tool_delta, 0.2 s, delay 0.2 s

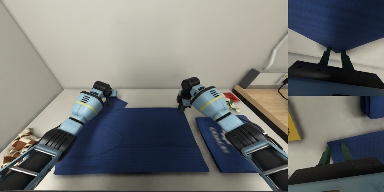R 253 509 433, 0 100 1, 2 1 -100, 34. L -246 508 555, -2 84 55, -100 -2 -1, 34. Base. Head 0 42. Camera 1380, 0 67 74, 100 0 0

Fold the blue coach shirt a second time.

R501500505500500500500 L500500505 B500500500 E499500
